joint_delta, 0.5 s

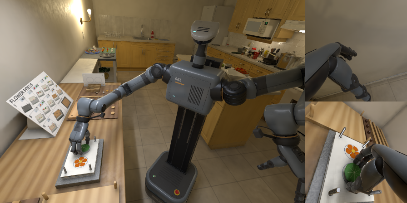R joints 16 50 -13 103 54 -65 0, 605 -324 928, 1 0 -100, 92 40 1, 52, tips 17 13 124, 27 82 124, 6 80 125, -13 40 65. L joints 61 136 -60 130 -97 72 -99, 379 443 1116, -1 0 -100, -50 -87 1, 96, tips 17 13 122, 29 -106 123, 6 -107 125, -18 -107 121. Torso joints 694. Camera 839 223 1548, -72 -45 -53, -57 82 8

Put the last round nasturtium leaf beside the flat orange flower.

R500500500500500500500505t500498500i500502500m500503500r500500500
